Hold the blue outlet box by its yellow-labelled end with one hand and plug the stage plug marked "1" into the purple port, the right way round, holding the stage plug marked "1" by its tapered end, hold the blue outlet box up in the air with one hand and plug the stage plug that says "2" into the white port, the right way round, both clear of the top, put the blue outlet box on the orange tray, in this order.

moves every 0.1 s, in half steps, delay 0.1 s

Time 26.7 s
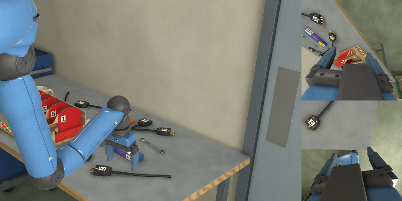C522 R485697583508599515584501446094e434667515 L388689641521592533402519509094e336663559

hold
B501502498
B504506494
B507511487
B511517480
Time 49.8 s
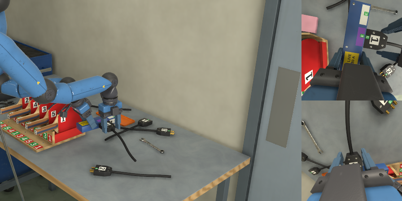C522 R467716688506600502420506441058e406651631 L443716700539588526559499419056e342670698

R503462493503498499500
R506450487503496499500
R510452487507492499500 L500496500
R517464488512488499500 L504498502500500496500
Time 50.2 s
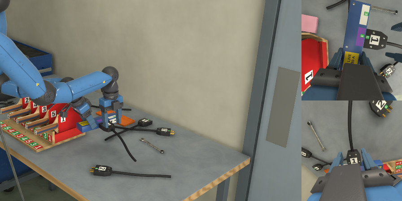C522 R468707686507600505421508439058e406652629 L443716700539588526559499419056e342670698

R521482487515482496500 L519500511498502495500
R524498486518478495500 L537504521499504493500
R520508480518476495500 L560502532499508488500
R513514471515472496508 L577496539496510485500
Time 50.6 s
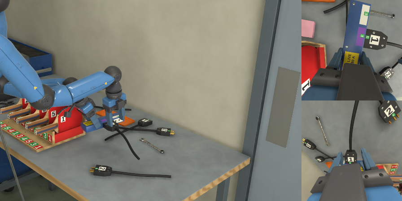C522 R473704683508598518431518430058e406654624 L449717703542587524556496418056e344670698

R502524457506470501500 L588474529496514480500
R490532443498470505500 L588454509495520476500
R483538435490472507500 L577438480496524474500
R483542431487474505500 L563428458496524474500
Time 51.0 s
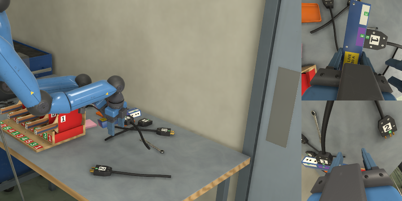C522 R473710672502598522448519417066e405658617 L468711708557581514544485411056e354670698

R487548426483472503500 L554426448497526477500
R492552424482472501500 L550432448499528478500
R500552428486472498500 L549446460502526477500
R503552431486472496500 L550456476504524476500
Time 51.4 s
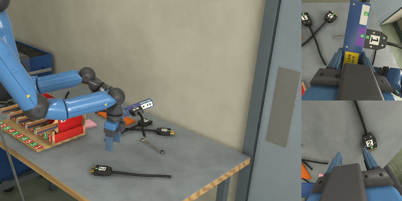C522 R471721656497599510467508406066e403660613 L481697697571570500521479405056e359669698

R505548436487474494500 L550468501507520475500
R505540445490478493500 L550478520510516474500
R502528461494484495500 L537488525509510480500
R501516478496490498500 L521492521506504487500
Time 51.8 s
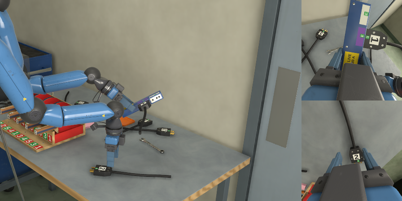C522 R472731643499600501486501401066e401661609 L492691698582557493503483402056e364668698

R500506491498496499500 L509496513503500493500
R499500497 L500498504
hold
hold
hold
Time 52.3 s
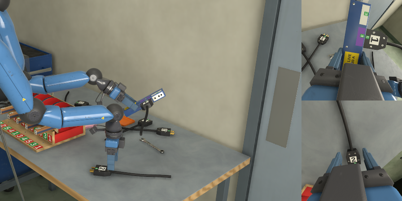C522 R472733641500600500489500401066e401662608 L494691700584555494502485401056e365668699

hold
R500506500
R500518500
R498532499
R497542501
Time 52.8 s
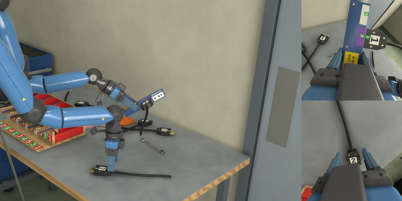C522 R473735641500600500489500401066e401662608 L494691700584555494502485401056e365668699

R497536501
R498522499
R500510500
hold
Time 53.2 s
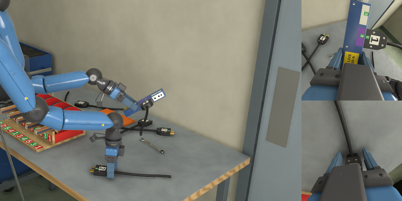C522 R472743641500600500489500401066e403661609 L494691700583555494502485401056e365668699

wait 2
R498500499500500500460
R498500499500500500460
R498498499500500500460
hold
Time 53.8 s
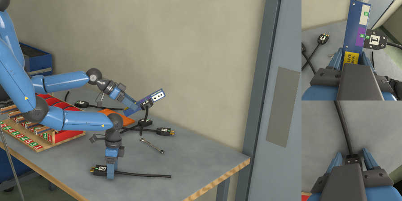C522 R472743641500600500489500401066e403661609 L494691700584555494502485401056e365668699

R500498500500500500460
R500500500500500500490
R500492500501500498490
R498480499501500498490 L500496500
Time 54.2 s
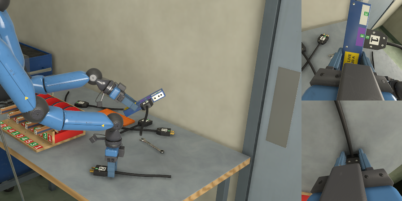C522 R472743641500600500489500401042e403660609 L494691700584555494502485401056e365668699

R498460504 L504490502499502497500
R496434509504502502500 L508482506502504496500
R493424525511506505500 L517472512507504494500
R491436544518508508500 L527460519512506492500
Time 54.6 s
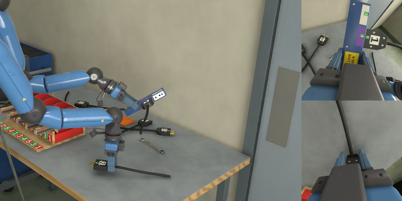C522 R472734642500600502488502401043e400662608 L495690701584554493501486401056e367667699

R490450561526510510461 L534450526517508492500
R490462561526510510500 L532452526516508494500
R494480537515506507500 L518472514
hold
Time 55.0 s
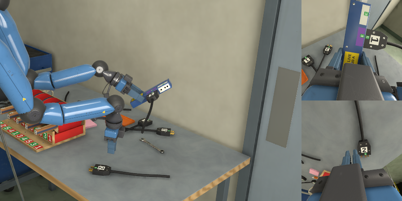C522 R470723654495598519480517403004e401662609 L502680706585552494495498400056e374665701

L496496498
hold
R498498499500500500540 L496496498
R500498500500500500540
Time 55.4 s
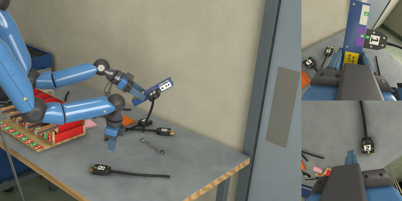C522 R470722655494598520479519404000e401661609 L503680706585552494494498400056e374665701

R500500500500500500540
R498500499500500500540
R498498499500500500540
R498498499500500500540
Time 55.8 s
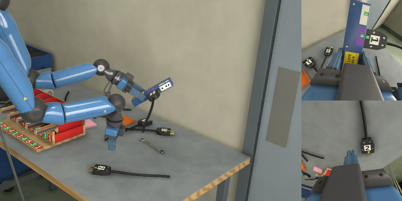C522 R470722655494598520479519404009e402661609 L503680706585552494494498400056e374665701

R498498499500500500540
R498498499500500500528
hold
hold
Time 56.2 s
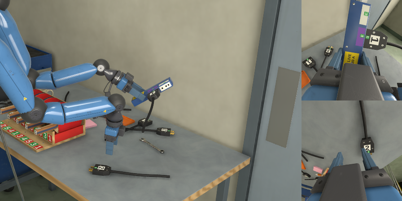C522 R470722655493598520479519404066e402661609 L502680706585552494494498400056e374665701

R499502497498500499500
R499510487495498498500
R499522473489496495500
R501536454479494493500
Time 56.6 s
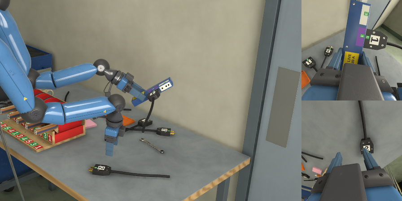C522 R470723654494598518480517403066e401661609 L503680706585552494494498400056e374665701

R502544446475492491500
R502548457479494493500
R502548470487496494500
R500548485
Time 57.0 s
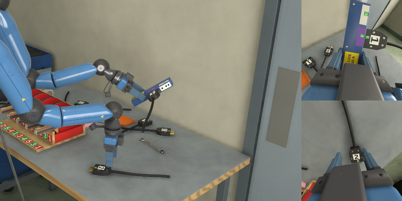C522 R471733644499600503485503401066e400662608 L503680706585552494494498400056e374665701

R498542495498500499500
R500530500
R499516502
R497506501
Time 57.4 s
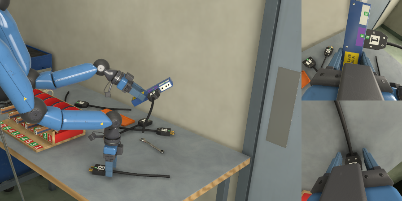C522 R471742642500600500486500401066e402661609 L503680706585552494494498400056e374665701

hold
R498500499
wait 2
R500498500500500500492
R500500500500500500460
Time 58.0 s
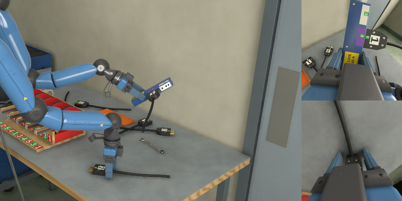C522 R471743642500600500486500401066e402661609 L503680706585552494494498400056e374665701

R498500499500500500460
R498500499501500498460
R498498499501500498460
R498500499500500500490
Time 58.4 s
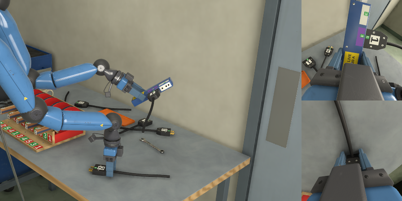C522 R471743642500600500486500401043e402661609 L503680706585552494494498400056e374665701

R500500500500500500490
R500498500500500500490 L499496502
L499490506503500497500
L502482514508502497500
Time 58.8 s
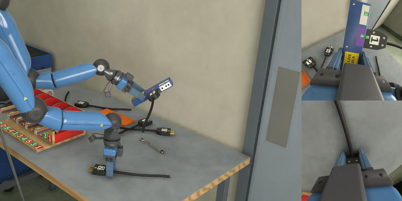C522 R471743642500600500486500401043e402661609 L503680706585552494494498400056e374665701

L505470528516504494500
L505456542526504492500
L506448551530504492500
L506446555532506492500
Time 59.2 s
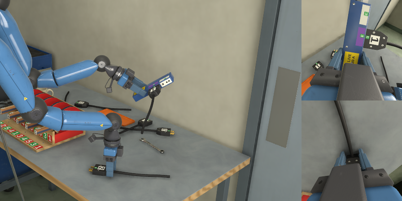C522 R471743642500600500486500401043e402661609 L504674713587550499492512401056e376664702

L504446559534506493500
L501444562534506493500
L497448565533508495500
L496450566532510497500
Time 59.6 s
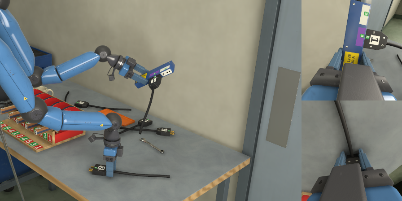C522 R471743642500600500486500401043e402661609 L505663726589546507488537408056e379663705

R498494499 L495454570529514498500
R497484501 L493462569524520500500
R499458502 L491472559513526499500
R504434506501504503500 L487484544503530497500
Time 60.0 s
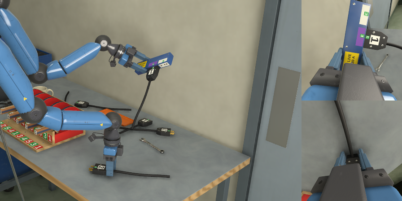C522 R471742642500600500486500401043e401661609 L504654741589545506477557421056e383660712

R514424522506510507500 L483488528496532494500
R527426538510516511500 L483488512491532491500
R537436550513522515500 L481486503487530490500
R542446554516526518500 L479486497483528488500
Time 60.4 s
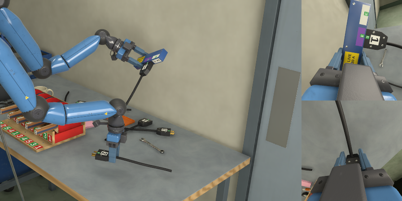C522 R474726647496600505479504402043e405659610 L501651748589541483460558429056e384658721

R541446549518526519500 L477482492482528486500
R538442541518526519500 L474478489482528486500
R533438534515528520500 L471474487483528484500
R532434527515528520500 L467470485484526482500
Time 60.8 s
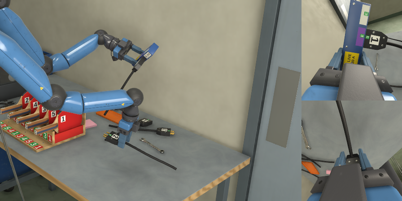C522 R483715658483597519459511410043e420649615 L496648747587529459450555433056e384656726

R529434518518528519500 L464468484484526482500
R527434512518528519500 L463470481485526480500
R525436509518526519500 L462470478486526478500
R522438505518526519500 L460470477487526479500
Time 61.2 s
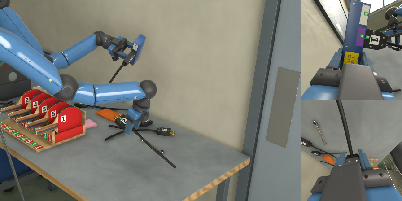C522 R490700663475590535438513422043e430640615 L489642744579512440445556438056e383655729

R519438502520526520500 L457470478489526480500
R514438502520526520500 L453472477490526478500
R508440501520524520500 L452474476491524476500
R504442506521522521500 L452474476492524474500
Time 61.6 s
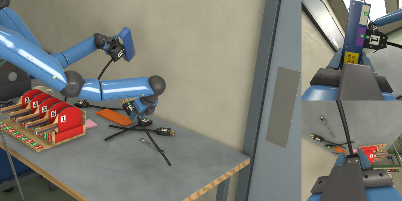C522 R495687664471580553422512439043e435636612 L479636739566494425443561445056e382655731

R497442512521520522500 L455478478493522477500
R489444515520520524500 L460482482494520480500
R479448521521518527500 L471488487495514487500
R469450530520514529500 L484492493496508494500
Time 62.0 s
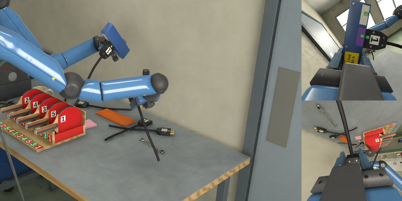C522 R495674667468565569411506454043e435636608 L470631735550480416446570452056e382655731

R459450538519510531500 L491496496
R450452543518508532500
R439456547516504533500
R434458549515500535500
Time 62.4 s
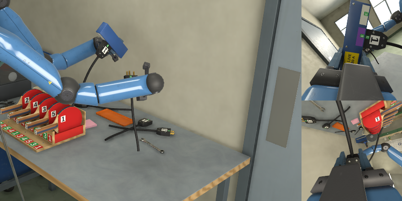C522 R486663675462546580408490462043e431641608 L468631734546478414447571453056e382655731

R428460549512498536500
R424462547510496537500 L499496497499500502500
R420462545508494536500
R418464542508490536500
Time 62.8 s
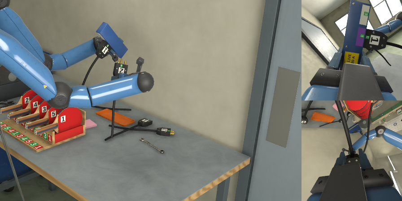C522 R471655686451527583414468460043e424647612 L468630734546478414446571454056e382655731

R415466538506488536500 L498498499497500501500
R415466534504488535500
R415468528501486536500
R417468524500484535500 L498496499
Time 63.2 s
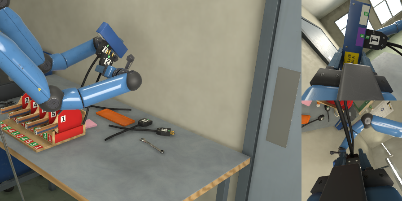C522 R452647695440509579429448452043e415652615 L468631734546478414446570453056e382655731

R423466520499482530500
R435466517498484528500
R461464518497488521500
R487466518499492513500
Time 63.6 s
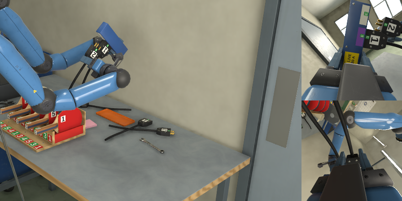C522 R435640700430494571450432446043e408656617 L467630734546478414446570453056e382655731

R502474514
R508484510
R505490504
hold
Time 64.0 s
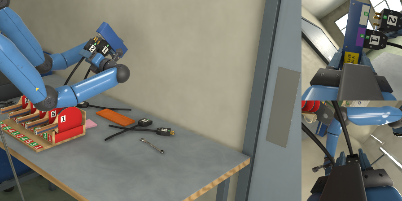C522 R435634703428491569456429445043e410654620 L468631734546478414446570453056e382655731

hold
hold
R505502504501502498500
R508504510
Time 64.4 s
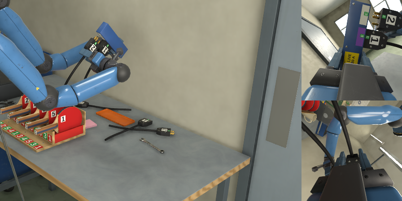C522 R435634703428491569456429445043e410653621 L468630734546478414446570453056e382655731

R508498510
R506492507
R505492504
R504492502
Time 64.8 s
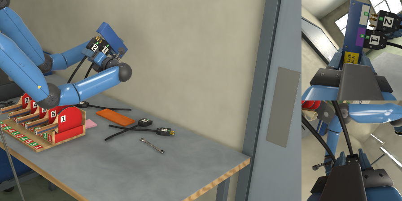C522 R437634706429491569455430445043e412652622 L468631734546478414446570453056e382655731

R502492501
R503490503
R505490504500502500500 L498498499500500500500
R505490504 L498500499501500498500
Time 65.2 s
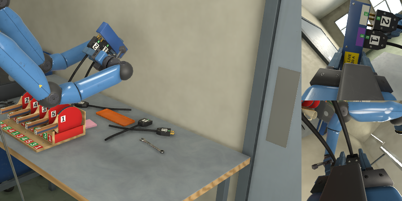C522 R438632706429491570455430445043e413651623 L468630734546478414446570453056e382655731

R505490504 L497500497502502496500
R506488505502502501500 L494502495504502495500
R509486504 L494504495507502494500
R509484504 L493506492509504491500
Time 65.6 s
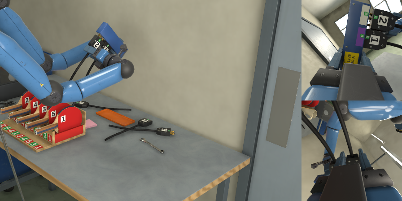C522 R439631707429491570455430445043e414650623 L468631734546478414447571453056e382655731

R506484505 L493506492513504486500
R506486505504504502500 L492508494519504482500
R507486503 L492508494522506481500
L492508494524506480490
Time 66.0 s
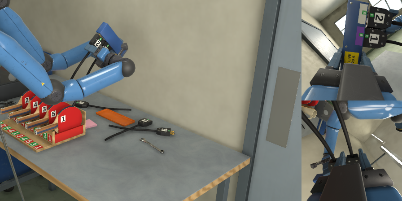C522 R440630708429492570455429445043e415649624 L468631734546479414450575456058e382655732

R507488503 L492510494525506478490
R507488503503504503500 L492510494523508478490
R507486503 L490510493523508478490
R509484504 L491510491526508477490
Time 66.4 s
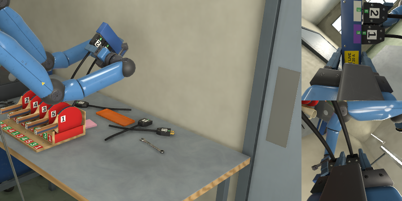C522 R440630708428492569455429445042e416648624 L468632735543483411457582464063e384653733

L493510492526508477490
L491508491524508476490
L491510491526508477490
R509484504 L491510491527510475490
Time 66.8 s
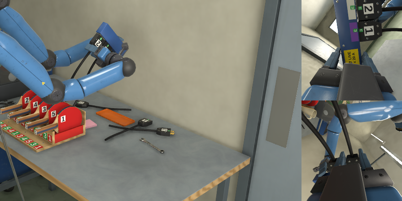C522 R440630708428492569455429445043e416648624 L468632735541488410465589472069e385652735

R510484502501504503500 L490510493527510475490
R510484502 L491510491527510475490
R508482506504506506500 L489510491522508479490
R507482508505508509500 L489508491518508484490
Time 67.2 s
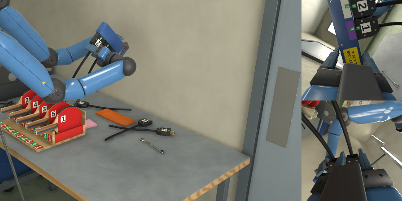C522 R440630708428493569454430445043e416648625 L469633736539492408472594480076e387650736

R510480507504506506500 L488508488518508484490
R511482505502502501500 L488508488518508484490
R510482507503504503500
R509482509506508507500
